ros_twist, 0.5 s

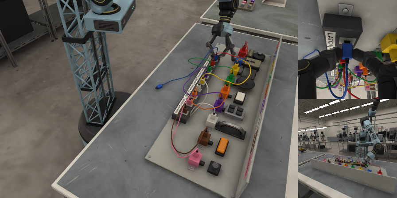R 704 -60 82, -9 -59 -80, 98 -20 3, 13, tips 0 -20 175, 30 95 176, 0 17 177, -30 95 176. Base. Camera 528 -1200 773, -13 71 -69, 98 18 0

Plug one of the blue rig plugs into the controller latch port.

twist: {linear: {x: -0.001, y: -0.001, z: -0.002}, angular: {x: 0.00, y: 0.00, z: 0.00}}
gripper: {position: 0.000}
thumb: {thumb_x: 0.000, thumb_y: 0.025, thumb_z: -0.021}
index: {index_x: 0.000, index_y: 0.000, index_z: 0.000}
middle: {middle_x: 0.000, middle_y: -0.032, middle_z: -0.037}
ring: {ring_x: 0.000, ring_y: 0.000, ring_z: 0.000}
cmd_vel: {linear: {x: 0.000, y: 0.000}, angular: {z: 0.000}}
